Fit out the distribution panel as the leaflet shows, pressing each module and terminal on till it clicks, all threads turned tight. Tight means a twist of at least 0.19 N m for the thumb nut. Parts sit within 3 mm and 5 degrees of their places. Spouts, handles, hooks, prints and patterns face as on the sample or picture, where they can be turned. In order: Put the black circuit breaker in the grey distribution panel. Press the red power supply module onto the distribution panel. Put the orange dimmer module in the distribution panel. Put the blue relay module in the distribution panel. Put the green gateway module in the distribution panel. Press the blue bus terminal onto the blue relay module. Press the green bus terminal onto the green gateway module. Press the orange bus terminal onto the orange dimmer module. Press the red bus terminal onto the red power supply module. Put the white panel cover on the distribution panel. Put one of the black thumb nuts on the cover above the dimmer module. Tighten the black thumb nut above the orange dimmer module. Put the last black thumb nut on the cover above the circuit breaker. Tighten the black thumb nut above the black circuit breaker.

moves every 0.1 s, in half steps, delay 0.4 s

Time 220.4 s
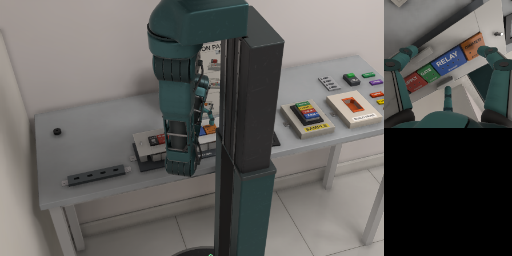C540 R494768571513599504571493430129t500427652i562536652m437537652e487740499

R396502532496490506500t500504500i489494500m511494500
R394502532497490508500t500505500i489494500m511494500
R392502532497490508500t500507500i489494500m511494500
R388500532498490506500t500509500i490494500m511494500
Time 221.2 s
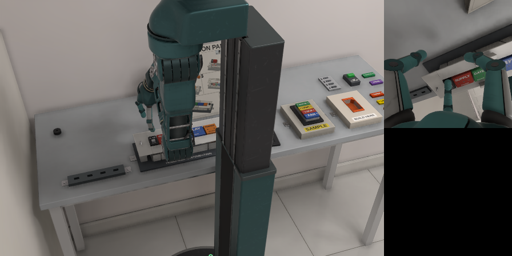C540 R455768584506600500580495440078t500446652i537521652m460523652e482738516

R388500532500492504500t500511500i496498500m504498500
R386500533500492504500t500511500m504498500
R386500531500494504500t500501500i497498499m502499499
R390500530500494504500t500503499i492495498m509495498
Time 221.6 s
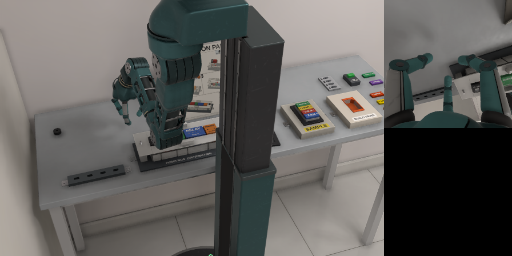C540 R432768591503600499584497445051t500460652i526515652m472516652e472734526

R400500528502494504500t500503500i500500501m501499500
R414498524t500503500i498499500m502499500
R437498519502498502500t500507499i494497498m505497498
R461500513502498502500t500502501i502501501m498501501
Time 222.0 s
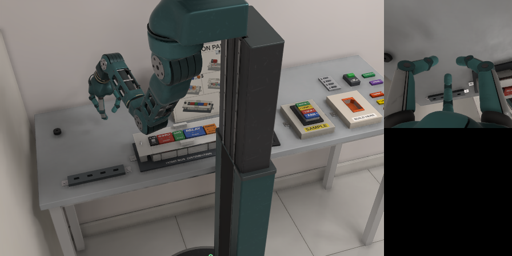C540 R409768597501600498586498449041t500467652i523513651m477513652e460726536

R482500505t500502499i499499499m502499499
Rt500499501i506503502m495503502
hold
hold
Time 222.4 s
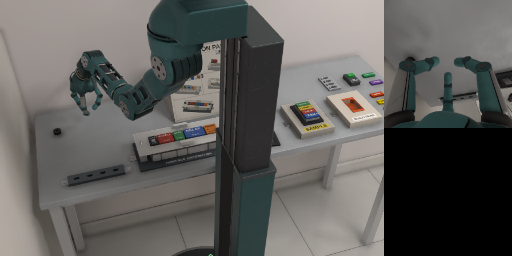C540 R394768601501600499587499451030t500473651i518511651m481511651e451718542

B502500500
B511500500
B526500500
B542500500
